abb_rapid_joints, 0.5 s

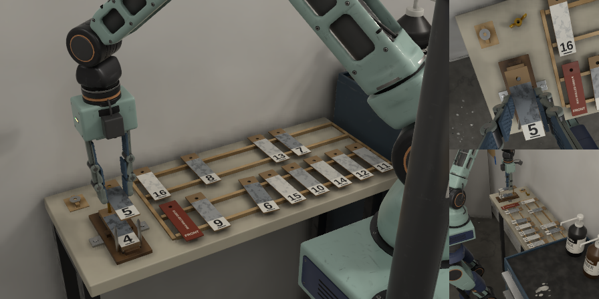R joints -35 38 2 92 -2 50 37, 466 313 100, 0 -1 -100, 0 -100 1, 35. Torso joints 396. Base. Camera -452 579 738, 76 -41 -51, -48 -88 -1
MoveAbsJ [-34.6,38.5,1.9,92.0,-2.1,50.1,37.5], vmax, fine, tool0;
g_MoveTo 35.0;
Set_torso [395.7];
Set_base [0.0,0.0,0.0];

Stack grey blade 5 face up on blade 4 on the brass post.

MoveAbsJ [-34.9,39.0,2.0,91.7,-1.9,49.6,37.8], vmax, fine, tool0;
g_MoveTo 26.2;
Set_base [-0.2,-0.2,0.0];
